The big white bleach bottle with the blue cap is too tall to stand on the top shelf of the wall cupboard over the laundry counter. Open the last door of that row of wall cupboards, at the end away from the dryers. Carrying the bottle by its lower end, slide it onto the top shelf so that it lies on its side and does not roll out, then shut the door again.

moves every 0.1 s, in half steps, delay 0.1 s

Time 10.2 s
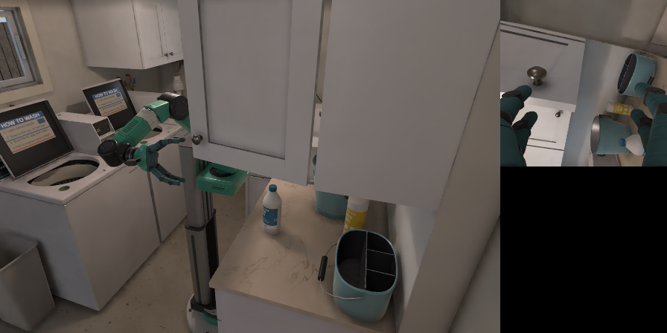C527 R441613475597500476494597475122t518431647i518569647m482569647r482431647e423586546

R536602542464486507500
R547598543464484507500
R552596544464484507500
R556594543465486508500
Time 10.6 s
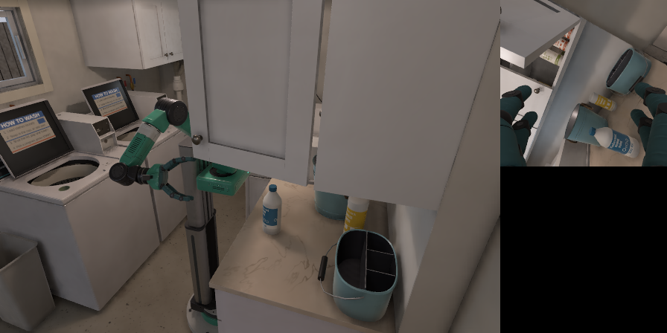C527 R448634483599499485494587451122t518431647i518569647m482569647r482431647e422590542

R559592545465486508500
R560588546465486505500
R559588548465486505500
R559586548465486508500
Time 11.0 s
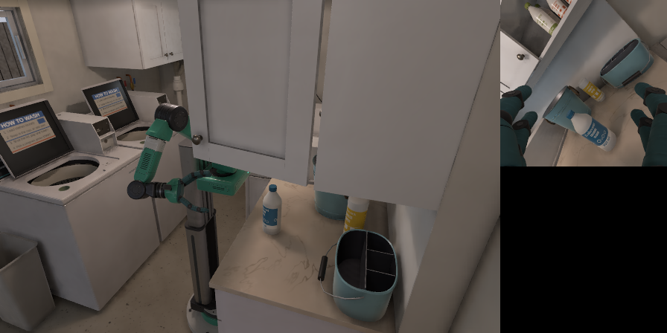C527 R460653493600500495496572431122t518431647i518569647m482569647r482431647e423594536

R561586549465486508500
R562584550465486505500
R561584552465486505500
R560584553464486507500
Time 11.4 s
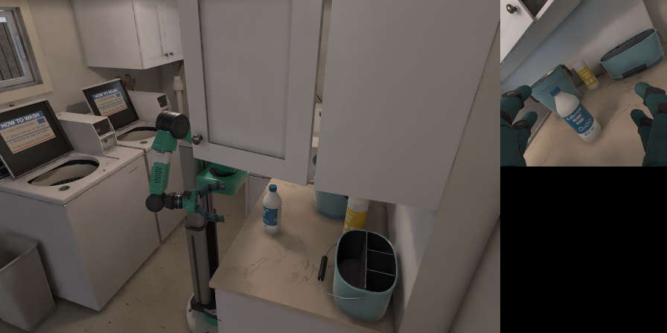C527 R472671503600504504501553415122t518431647i518569647m482569647r482431647e425600529

R560584553464486507500
R560584553465486508500
R558584555465488508500
R557582557464488507500
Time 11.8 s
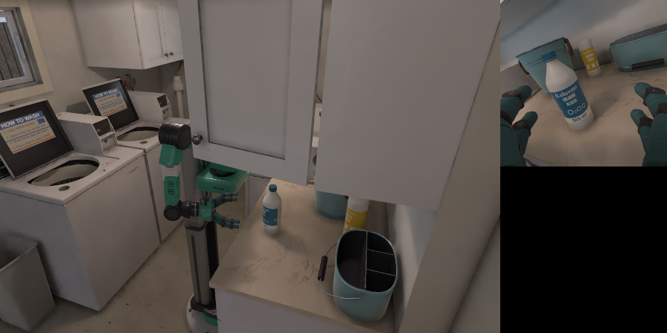C527 R485688514599510511508530405122t518431647i518569647m482569647r482431647e429608521

R554576554467486506500
R549568547469488506500
R538554539475490505500
R526536529483494505500
